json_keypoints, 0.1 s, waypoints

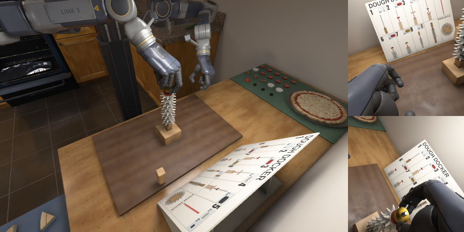R 519 -10 282, 0 0 -100, 85 53 0, 20, tips 14 29 124, 24 65 126, 6 63 124, -10 41 58, -21 41 52. L 439 192 158, 0 -41 -91, -100 0 0, 30, tips 16 -16 107, 16 -78 108, 6 -44 74, -10 -40 66, -22 -39 59. Base. Camera 878 -225 584, -57 39 -72, 55 84 2
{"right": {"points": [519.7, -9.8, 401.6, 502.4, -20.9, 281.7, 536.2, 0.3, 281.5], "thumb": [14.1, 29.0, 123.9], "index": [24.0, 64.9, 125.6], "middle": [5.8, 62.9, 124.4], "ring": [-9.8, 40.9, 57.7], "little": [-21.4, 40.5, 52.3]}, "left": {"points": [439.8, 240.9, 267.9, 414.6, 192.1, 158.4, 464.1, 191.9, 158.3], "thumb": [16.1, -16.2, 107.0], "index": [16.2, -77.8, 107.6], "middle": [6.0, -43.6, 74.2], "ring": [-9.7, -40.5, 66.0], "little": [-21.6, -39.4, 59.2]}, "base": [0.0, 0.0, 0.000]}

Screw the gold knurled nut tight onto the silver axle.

{"right": {"points": [520.5, -8.8, 401.8, 508.1, -5.4, 281.9, 531.9, -12.4, 281.8], "thumb": [17.9, 46.7, 118.6], "index": [22.0, 53.3, 122.0], "middle": [5.6, 56.6, 122.0], "ring": [-9.9, 41.1, 57.5], "little": [-20.7, 40.0, 52.8]}, "left": {"points": [440.3, 241.5, 267.9, 415.1, 192.8, 158.2, 465.2, 192.5, 158.3], "thumb": [15.7, -16.1, 106.9], "index": [15.8, -78.1, 107.7], "middle": [6.0, -43.7, 73.4], "ring": [-9.8, -40.5, 65.4], "little": [-21.5, -39.3, 59.3]}, "base": [-0.1, 0.1, 0.000]}
